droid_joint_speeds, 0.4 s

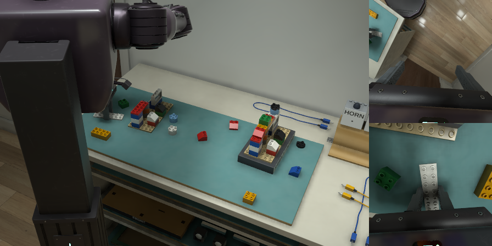R joints 68 19 -105 84 -66 -18 77, 418 -52 25, 0 0 -100, -97 23 0, 31. L joints -12 138 20 106 -76 45 126, 432 354 455, 0 0 -100, 0 100 0, 110. Torso joints 835. Base. Camera -922 -262 991, 80 -5 -60, -5 -100 1

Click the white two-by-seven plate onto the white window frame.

[0.03, 0.03, 0.03, 0.06, -0.05, 0.01, 0.03, 1.00, 0.00, 0.00, 0.00, 0.00, 0.00, 0.00, 0.00, 0.00, 0.000, 0.000, 0.000, 0.000]
